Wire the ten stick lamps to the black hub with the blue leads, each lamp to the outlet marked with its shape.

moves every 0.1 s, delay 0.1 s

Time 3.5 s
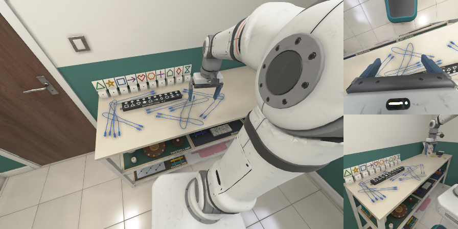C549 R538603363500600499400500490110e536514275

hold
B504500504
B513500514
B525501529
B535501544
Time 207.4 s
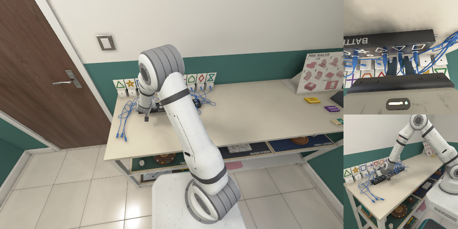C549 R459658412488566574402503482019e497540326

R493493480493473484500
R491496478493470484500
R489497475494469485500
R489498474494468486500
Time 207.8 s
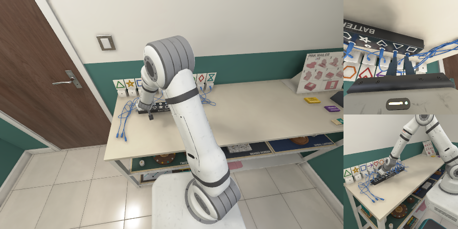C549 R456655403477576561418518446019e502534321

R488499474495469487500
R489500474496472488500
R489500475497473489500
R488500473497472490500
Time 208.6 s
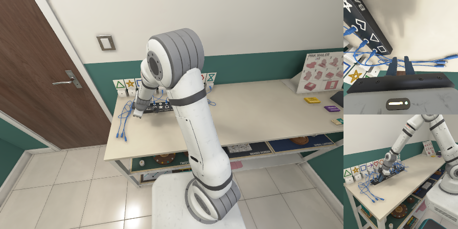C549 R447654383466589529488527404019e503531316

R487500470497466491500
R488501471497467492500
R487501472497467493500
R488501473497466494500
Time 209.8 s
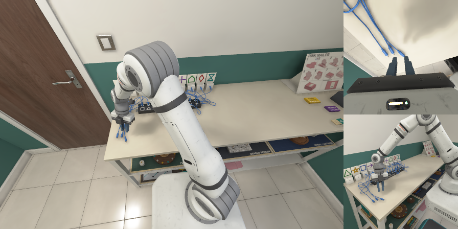C549 R434656352489597478597506478019e490537316

R496509490493466496500
R497513493493470496500
R498516496493476497500
R499512498495486498500
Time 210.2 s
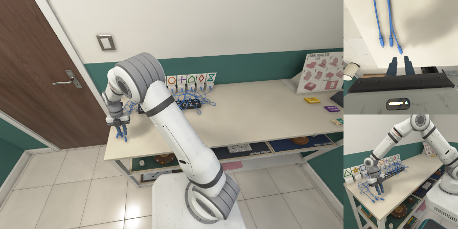C549 R432660348510594467596500527019e480547320

hold
R501499500500499500500
hold
hold
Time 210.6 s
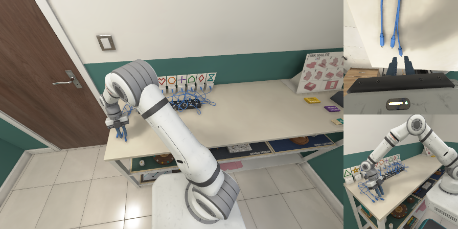C549 R432662347514593465593500536019e478549321

R500504500500499500500
R500508500500498500500
R499515500500498500500
R499518500
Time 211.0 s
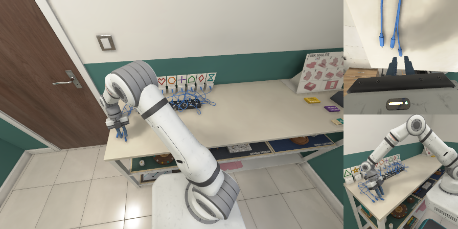C549 R432665347514593465593500537019e477551322

R500517499500499500500
R501513499
R500509500
R500506500
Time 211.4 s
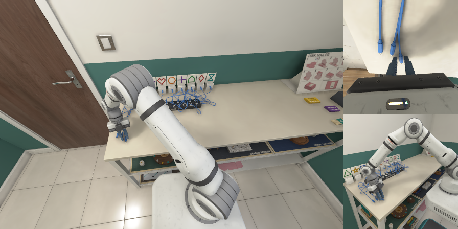C549 R432671347515593465592500539019e475554323

hold
R500503500500500500481
hold
hold
hold
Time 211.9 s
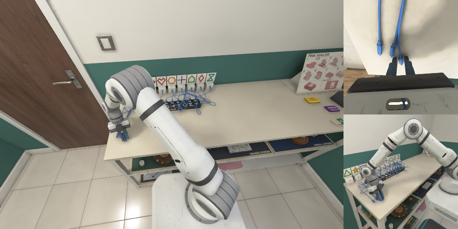C549 R431671347515593465592500539015e475554323

hold
hold
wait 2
R500489500501502500500
R499474500502505500500
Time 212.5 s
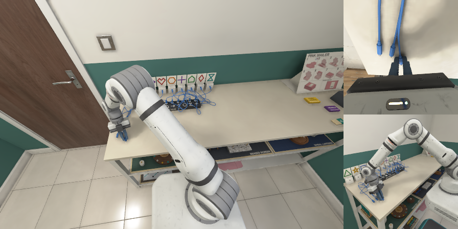C549 R432671347515593465593499538010e476553323

R499460502505514501500
R499457504507524502500
R497461509508531502500
R496467513507533502500
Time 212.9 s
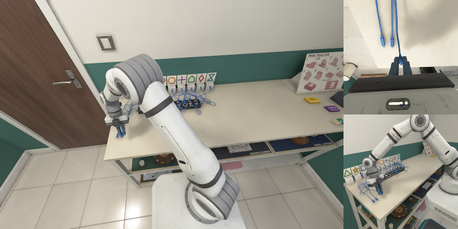C549 R431655349503596471600499510010e484542317

R494473517506533502500
R493478521504534502500
R492483524503534502500
R491486527502534503500
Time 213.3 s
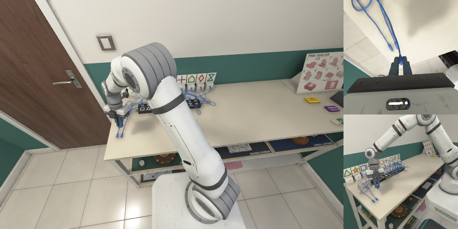C549 R428646357489597479593502463010e490537315

R490488529502534503500
R490490531501534504500
R489493532500534504500
R489495534499534505500
